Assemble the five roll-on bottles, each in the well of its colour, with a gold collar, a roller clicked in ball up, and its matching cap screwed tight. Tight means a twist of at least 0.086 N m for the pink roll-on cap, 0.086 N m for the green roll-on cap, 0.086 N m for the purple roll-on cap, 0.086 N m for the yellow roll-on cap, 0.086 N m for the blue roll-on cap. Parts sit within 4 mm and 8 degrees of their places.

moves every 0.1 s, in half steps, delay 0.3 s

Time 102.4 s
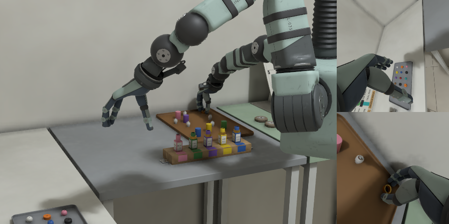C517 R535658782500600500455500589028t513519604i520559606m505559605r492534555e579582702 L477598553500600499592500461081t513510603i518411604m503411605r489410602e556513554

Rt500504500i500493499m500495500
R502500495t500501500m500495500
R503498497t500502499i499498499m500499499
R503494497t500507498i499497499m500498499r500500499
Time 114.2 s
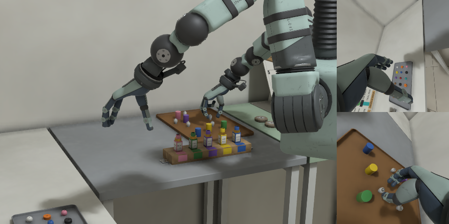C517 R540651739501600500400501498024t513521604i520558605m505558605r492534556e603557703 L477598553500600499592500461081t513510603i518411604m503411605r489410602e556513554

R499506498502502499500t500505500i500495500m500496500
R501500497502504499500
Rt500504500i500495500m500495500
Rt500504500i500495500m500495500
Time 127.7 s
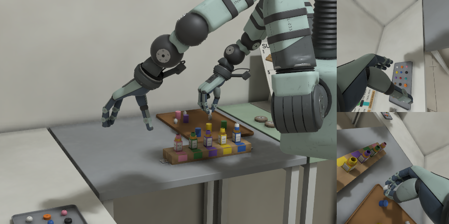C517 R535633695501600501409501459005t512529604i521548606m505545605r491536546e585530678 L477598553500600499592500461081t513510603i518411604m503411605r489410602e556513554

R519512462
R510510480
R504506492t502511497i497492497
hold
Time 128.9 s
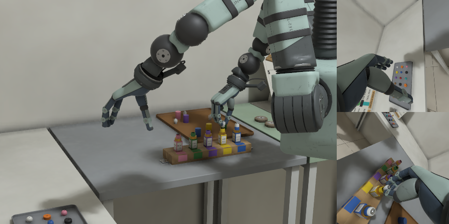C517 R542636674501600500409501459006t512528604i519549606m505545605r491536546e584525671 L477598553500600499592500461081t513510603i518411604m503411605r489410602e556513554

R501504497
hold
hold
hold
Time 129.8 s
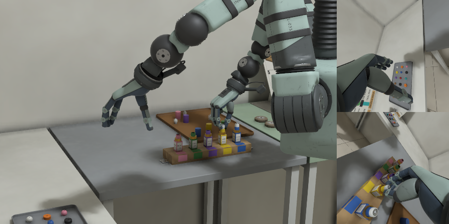C517 R542639674501600500409501459006t512529604i519549606m505545605r491536546e583527673 L477598553500600499592500461081t513510603i518411604m503411605r489410602e556513554

R504516499
R504514501i499493497m500501502
R504508501i499495498m500497500
R504500501
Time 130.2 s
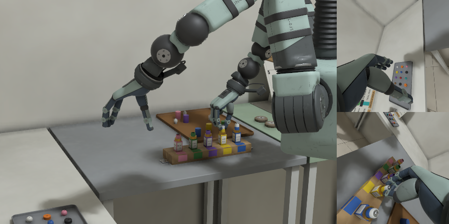C517 R542639674500600500409500459005t512527604i520547605m505543603r491536546e582528674 L477598553500600499592500461081t513510603i518411604m503411605r489410602e556513554

R504494501
R504492499
R504492499
Rt501512497i498493498m499495498
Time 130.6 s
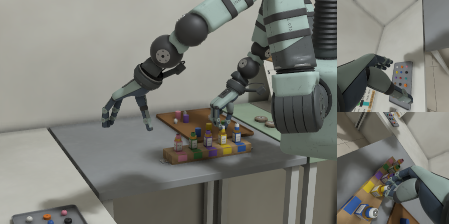C517 R542639674501600500409501459006t512527604i520547605m505543604r491536546e582528674 L477599553500600499592500461081t513510603i518411604m503411605r489410602e555513554

hold
hold
hold
hold
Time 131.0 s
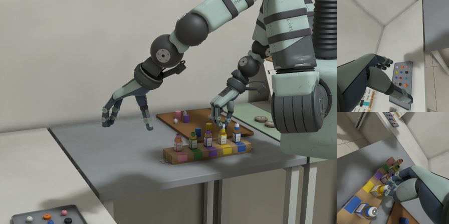C517 R542638674501600500409501459005t512528604i520548606m505544605r491536546e583527673 L477598553500600499592500461081t513510603i518411604m503411605r489410602e556513554

hold
R504500499
hold
Ri499492497m500495497
hold
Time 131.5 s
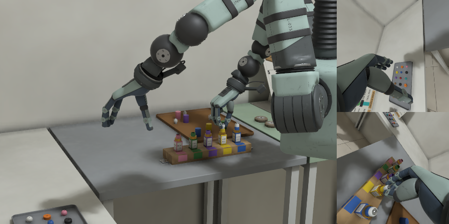C517 R542638674501600500409501459005t512528605i520548606m505544605r491536546e583527673 L477598553500600499592500461081t513510603i518411604m503411605r489410602e556513554

hold
R501502497
R501506497t501509497i499495498m500496498
R499504498500502500500t500503499i499498499m500499499
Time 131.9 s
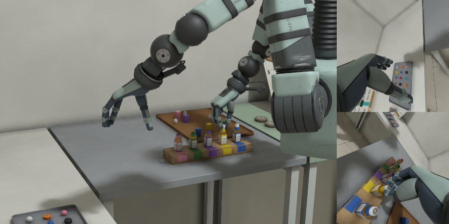C517 R543638674501600500409501459005t512528605i520548606m505543604r491536546e583527673 L477598553500600499592500461081t513510603i518411604m503411605r489410602e556513554

R500500500500504500500t500499500i500501500m500501500
R502500499
Ri500501500m500501500
Rt500499500i500501500m500502501
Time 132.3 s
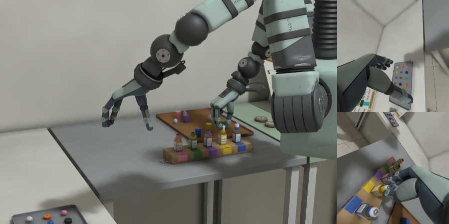C517 R542639674501600500408501460006t512527605i520548606m505543604r491536546e583527674 L477598553500600499592500461081t513510603i518411604m503411605r489410602e556513554

Rt500497500i500503500m500504501
R503496497500496500500t500493500i500508500m500511501r500499502
R503494497501494502500t500504500i499498500m501501501r501497509
R503494497t500508500i499494500m500496501
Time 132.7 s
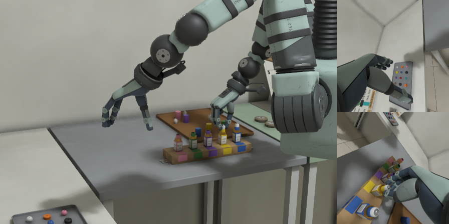C517 R542639674501600500408501461009t512526605i521550606m505545604r491536546e583527674 L477598553500600499592500461081t513510603i518411604m503411605r489410602e556513554

R503496497500500500500t500509499i499493499m500495500
Rt500508499i500493499m500495499
Rt501506498i500497499m500497498
Rt501510497i499495498m500495498r500501499
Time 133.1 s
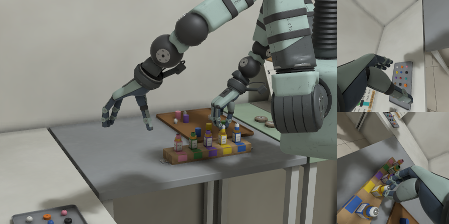C517 R543638674500600500409500459009t512527605i520550606m505548606r492533554e583527674 L477598553500600499592500461081t513510603i518411604m503411605r489410602e556513554

Rt502514495i498493497m499494497r500500497
R502498499t502514495
R502494499r500500498
R501490497i498491497r500500498
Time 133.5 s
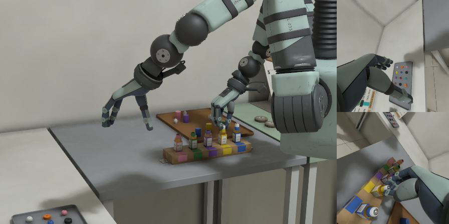C517 R543638674501600500409501459007t512528605i520549606m505546606r492534555e583527673 L477598553500600499592500461081t513510603i518411604m503411605r489410602e556513554

R501486497r500500498
R501486497
R502488499t502511497r500500498
R502492499
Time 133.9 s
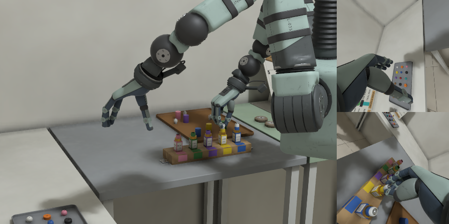C517 R543637674501600500409501459004t512530604i520550606m504544605r492534552e584526673 L477598553500600499592500461081t513510603i518411604m503411605r489410602e556513554

hold
Rm501497499r500501498
hold
hold
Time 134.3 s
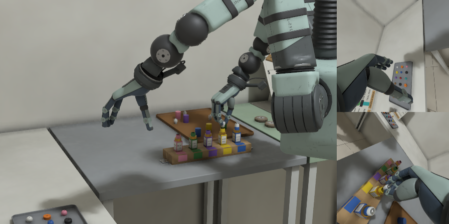C517 R543635674501600500409501459004t512530605i520550606m504544605r492534550e585525671 L477598553500600499592500461081t513510603i518411604m503411605r489410602e556513554

R500504500
R498508501t501512496r500501499
R500510500
R500510500
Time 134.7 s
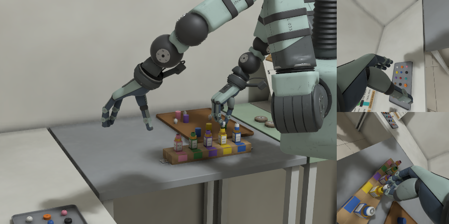C517 R543635674501600500409501459005t513530605i520550606m506545605r492535548e585525671 L477598553500600499592500461081t513510603i518411604m503411605r489410602e556513554

R502510499
R502508499
hold
hold
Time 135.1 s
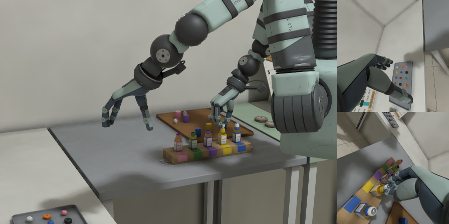C517 R542638674501600500409501459005t513530605i520550606m506545605r492536547e584526673 L477598553500600499592500461081t513510603i518411604m503411605r489410602e556513554

hold
R501504497
R502510499
R502514499t500512496i498490496m499498499r499501500
R502518499
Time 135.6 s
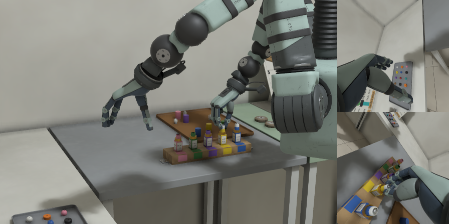C517 R542638674501600500409501459005t513530605i520550606m506545605r492536547e583527674 L477598553500600499592500461081t513510603i518411604m503411605r489410602e556513554

R504518501i498492497m500500501
Rt502514495i499494498m500498499
R505508502
R505500502
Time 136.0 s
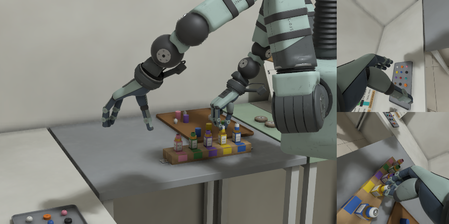C517 R542639674500600500409500459005t512528605i520547605m505543603r491536547e582528675 L477598553500600499592500461081t513510603i518411604m503411605r489410602e556513554

R504494501
R504490499
Rt501512497i497491497m500496499
hold
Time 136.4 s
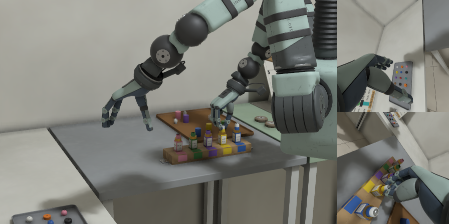C517 R542639674500600500409500459004t512529604i521548606m505544603r491537547e583528674 L477599553500600499592500461081t513510603i518411604m503411605r489410602e555513554

hold
hold
R500502500
R500506500500502500500t501509497i498493497
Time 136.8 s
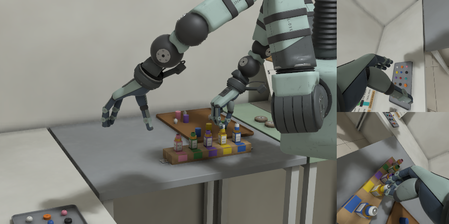C517 R543638674501600500409501459004t512530605i521549606m505544604r491537547e583527673 L477598553500600499592500461081t513510603i518411604m503411605r489410602e556513554

Rt500503499i499498499m500499499
R502500499500504500500t500499500i500501500m500501500
hold
Ri500501500m500501500
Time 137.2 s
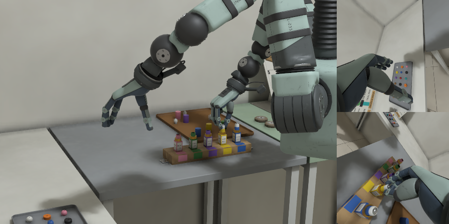C517 R542639674501600500409501459004t512529605i520549606m505544604r491537547e583527674 L477598553500600499592500461081t513510603i518411604m503411605r489410602e556513554

R501500497t500499500i500501500m500502500
Rt500497500i500503500m500504500
R503496497500496500500t500493499i500506499m500510500r500499502
R504494494500494500500t501504499i499496499m500501501r501497508
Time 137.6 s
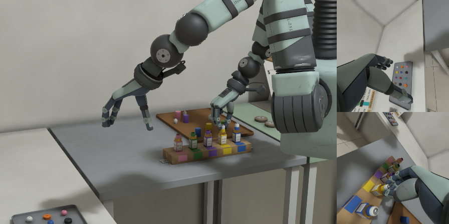C517 R542639674501600500408501461008t512528605i521551606m505544604r491537547e583527674 L477598553500600499592500461081t513510603i518411604m503411605r489410602e556513554

Rt501507499i499493499m500497501
R501498497500500500500t501506500i500495500m500497501
Rt500501500i500497500m500498500
Rt500504499m500499499
